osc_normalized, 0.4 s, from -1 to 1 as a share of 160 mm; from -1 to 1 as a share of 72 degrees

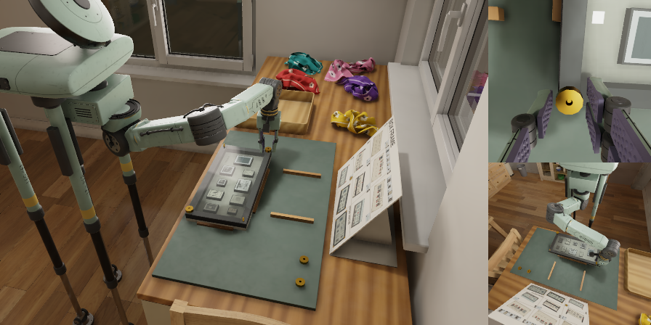R 661 263 69, 0 0 -100, -100 -7 0, 32. Base. Camera 910 -988 922, -22 78 -59, 97 26 -2

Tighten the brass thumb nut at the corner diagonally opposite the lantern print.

[0.000, 0.000, 0.000, 0.000, -0.005, 0.416, 0.46, 0.000, 0.000, 0.000]
